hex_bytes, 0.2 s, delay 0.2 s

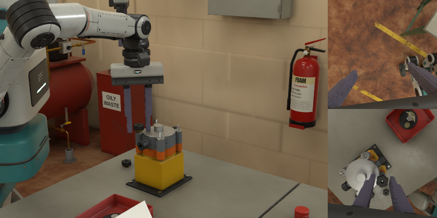R -72 411 1162, 0 100 0, -99 0 -11, 36. L -154 277 1742, 0 100 0, 1 0 -100, 128. Camera 572, 0 30 95, 100 2 0

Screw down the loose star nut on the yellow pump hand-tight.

7F98078027FE7FE266B85800800800800800800000
